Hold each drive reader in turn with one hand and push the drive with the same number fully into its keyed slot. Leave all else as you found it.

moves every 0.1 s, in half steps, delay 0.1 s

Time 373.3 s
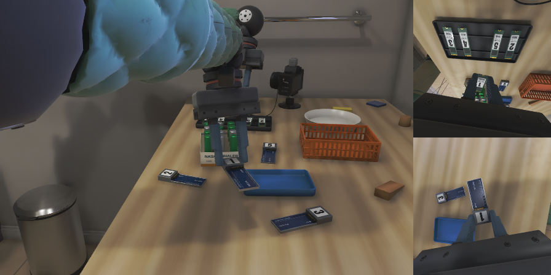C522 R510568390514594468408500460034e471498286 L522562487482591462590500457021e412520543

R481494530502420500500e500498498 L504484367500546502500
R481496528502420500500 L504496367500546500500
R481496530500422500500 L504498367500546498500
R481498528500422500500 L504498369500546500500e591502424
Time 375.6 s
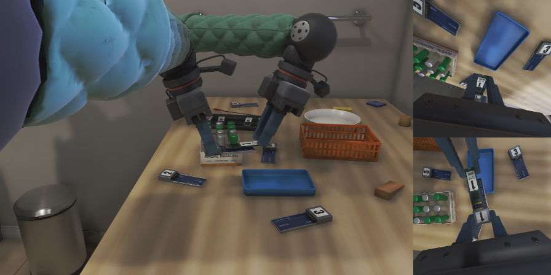C522 R502568405534594506517500401034e469500277 L525567410459591493518501402021e456519502

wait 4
L496498496
L491498495500502500500
L489500495
L489498495
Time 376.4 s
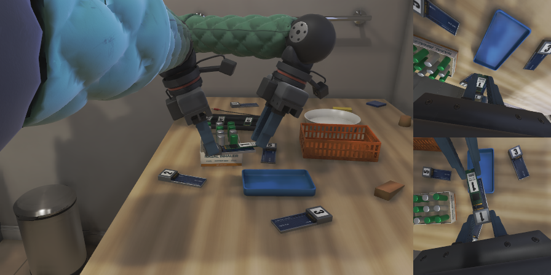C522 R502568405534594506517500401034e469500277 L524567410459591494517501402021e456519502

hold
hold
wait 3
L494496497
L490496497
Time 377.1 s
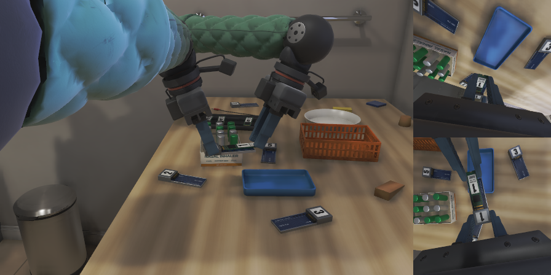C522 R502568405534594506517500401034e469500277 L524567410459591494517501401021e456519502

L488496497
L485496496
L483498494
L481498494498500502500
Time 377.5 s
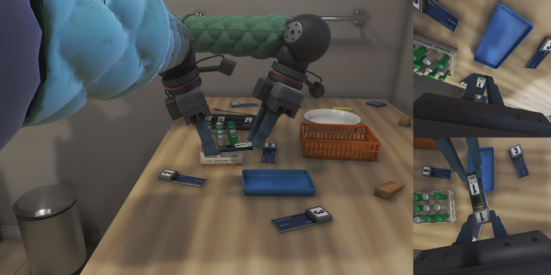C522 R501568405533594506517500402034e469500277 L522567410460591494517501402021e455519503

L481498494
L481498496
L483498496
L487498495
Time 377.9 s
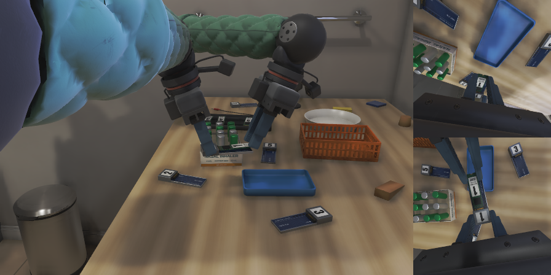C522 R500568405532595506517500402034e469500277 L521567409460591493518500402021e454520504

L496498496
L502498498
L506498499
L508498499
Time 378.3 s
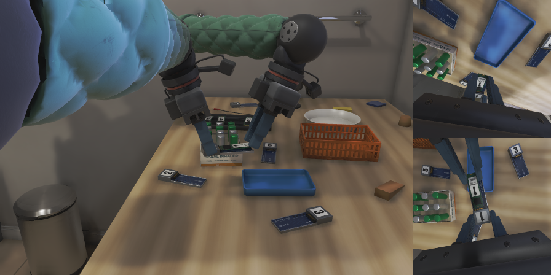C522 R501568405533594506517500401034e469500277 L522567409459591493518500402021e455520503

hold
L502496500
hold
hold
L500496498502500498510
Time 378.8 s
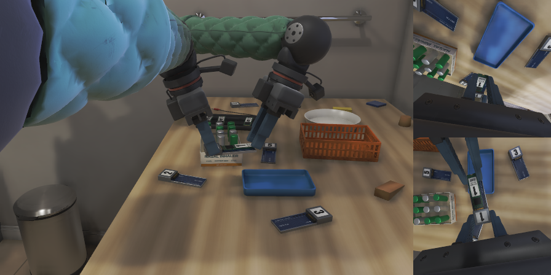C522 R502568405534594506517500401034e469500277 L522568409458590493518500402021e455520503

L502496498502500498507
hold
hold
hold
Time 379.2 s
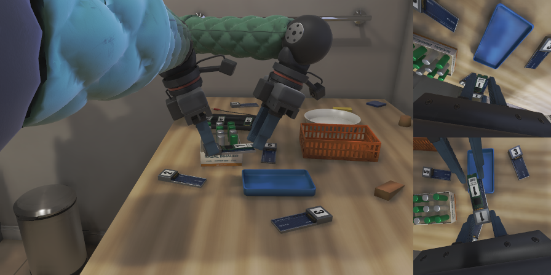C522 R502568405534594506517500401034e469500277 L523567409459591493518501402028e456520502

hold
L498484498
L498468502500500500504e505490491
L499452514500492500500e498480500
R498496498500502500500 L503448532500482498500
